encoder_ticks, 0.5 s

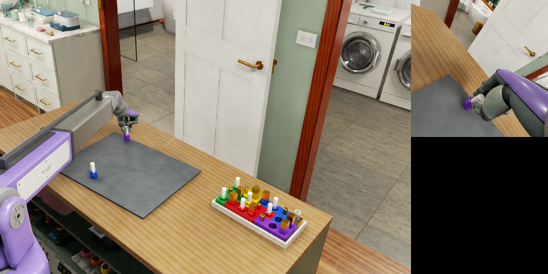R joints -43 82 313 -10 -46 17, 718 605 73, 0 0 -100, 86 50 0, 9, tips 16 35 122, 23 59 122, 6 59 123, -8 30 73, -17 31 65. Torso joints 702. Base. Camera 9 -794 982, 55 66 -52, 78 -62 5
1563,2984,313,1934,1525,2241,9,16,35,122,23,59,122,6,59,123,-8,30,73,-17,31,65,702,0,0,2048

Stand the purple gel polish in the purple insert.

1605,3040,274,1955,1471,2205,0,16,49,117,22,53,121,6,51,120,-8,28,65,-16,30,58,702,0,0,2048
